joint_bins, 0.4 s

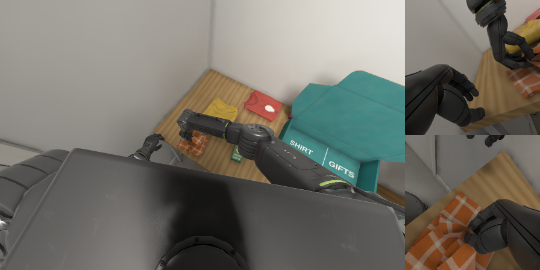R joints 48 -12 -94 53 53 -64 -1, 376 129 835, -14 -48 -86, 24 83 -50, 0, tips 14 38 102, 17 50 105, 3 49 104, -11 45 102, -23 46 92. L joints -43 26 -1 111 -2 -4 27, 320 270 874, 43 -11 -90, -89 9 -44, 19, tips 13 -23 104, 17 -55 105, 4 -55 105, -10 -55 102, -23 -58 92. Torso joints 891. Base. Camera 110 13 1538, 40 7 -91, 18 -98 0

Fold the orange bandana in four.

127 124 128 122 129 127 126 0 128 128 128 128 128 128 128 128 128 128 128 128 128 128 128 128 128 128 128 128 128 128 62 128 128 128 128 128 128 128 128 128 128 128 128 128 128 128 128 128 128 128
